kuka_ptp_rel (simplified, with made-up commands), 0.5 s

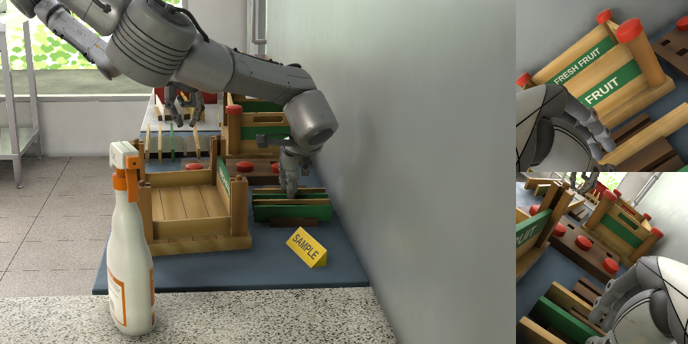R joints 43 38 -58 68 107 -45 -70, 650 -170 850, 3 18 -98, 21 96 18, 13, tips 16 36 134, 26 65 135, 7 65 135, -11 44 71. L joints 13 58 -58 109 -1 -44 72, 522 302 876, 7 -1 -100, -99 13 -7, 12, tips 16 -36 134, 26 -65 135, 7 -65 135, -11 -43 71. Torso joints 910. Base. Camera 229 -1400 1336, 26 91 -33, 96 -27 1

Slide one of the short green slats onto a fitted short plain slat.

R: PTP_REL {A1 -0.41, A2 -1.75, A3 0.84, A4 -3.19, A5 0.36, A6 -0.73, A7 -2.50}
R: GRIP(12.8)
L: PTP_REL {A1 0.13, A2 -0.05, A3 -0.05, A4 -0.12, A5 0.15, A6 0.01, A7 -0.06}
